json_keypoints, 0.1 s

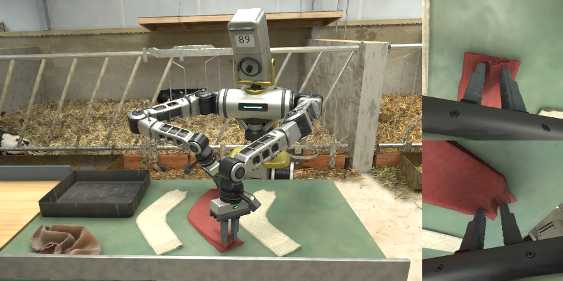R 280 -96 847, -27 31 -91, -75 -66 0, 22. L 599 11 845, 10 -4 -99, 73 -68 10, 22. Base. Camera 1376 198 1406, -91 -27 -31, -28 96 -3
{"right": {"points": [312.5, -132.6, 956.4, 295.9, -81.8, 846.9, 264.4, -109.3, 846.9]}, "left": {"points": [587.3, 15.6, 964.8, 614.4, -2.8, 847.5, 584.0, 25.4, 843.5]}, "base": [0.0, 0.0, 0.000]}

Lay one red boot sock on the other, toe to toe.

{"right": {"points": [312.3, -133.0, 957.8, 303.8, -75.0, 848.3, 255.7, -117.0, 848.4]}, "left": {"points": [587.4, 15.8, 967.8, 622.4, -10.3, 851.6, 576.0, 33.0, 845.4]}, "base": [-0.1, 0.0, 0.000]}
